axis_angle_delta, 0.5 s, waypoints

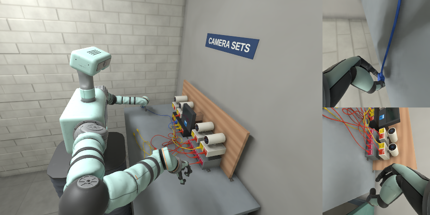R 422 -360 193, 31 -38 -87, 77 64 0, 11, tips 14 22 91, 15 56 92, 5 36 62. L 377 632 29, -45 55 -71, -77 -64 0, 5, tips 13 -26 104, 13 -52 105, 6 -37 56. Base. Camera 174 -728 779, 25 84 -48, 96 -26 5

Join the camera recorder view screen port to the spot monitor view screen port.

right position: 0.0 -0.1 0.0; rotation: -0.18 -0.12 0.98 0.4; gripper: 1.1; thumb: 0.1 0.1 0.0; index: 0.0 0.0 0.0; middle: 0.0 0.1 -0.1
left position: 1.9 -6.9 5.4; rotation: 0.00 0.00 -1.00 18.9; gripper: 0.0; thumb: 0.3 -2.6 -1.2; index: 0.5 2.5 -1.2; middle: 0.0 0.0 -0.3
base: -0.1 0.0 0.0
